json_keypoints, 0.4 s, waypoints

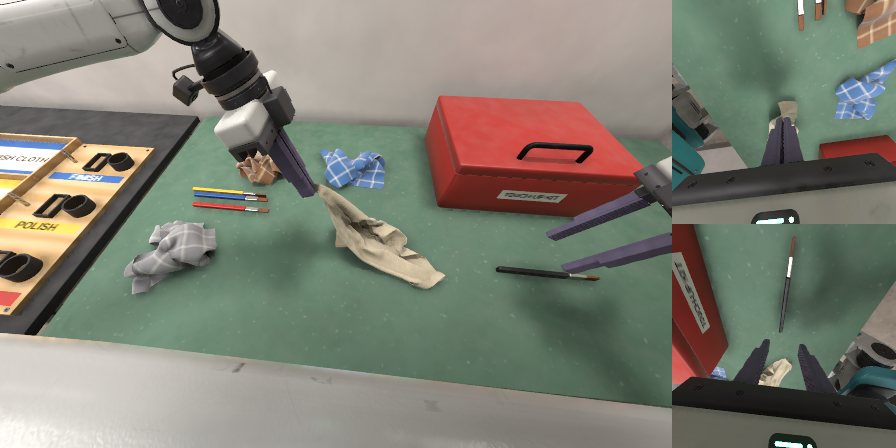R 377 -360 919, 1 42 -91, -100 1 -1, 53. L 429 89 968, -1 -37 -93, 100 -1 0, 2. Base. Head 6 54. Camera 142 7 1269, 58 6 -81, 10 -99 0
{"right": {"points": [375.4, -410.7, 1028.0, 413.5, -360.5, 919.6, 340.6, -359.4, 919.0]}, "left": {"points": [430.3, 133.0, 1079.8, 440.5, 88.8, 968.1, 418.4, 89.0, 968.2]}, "base": [0.0, 0.0, 0.000], "head": [0.101, 0.949]}

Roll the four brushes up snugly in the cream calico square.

{"right": {"points": [369.4, -374.5, 1041.3, 410.6, -296.6, 950.5, 330.7, -295.4, 950.6]}, "left": {"points": [415.4, 133.5, 1121.7, 424.4, 69.2, 1020.3, 404.4, 69.5, 1020.3]}, "base": [0.3, 0.0, 0.000]}
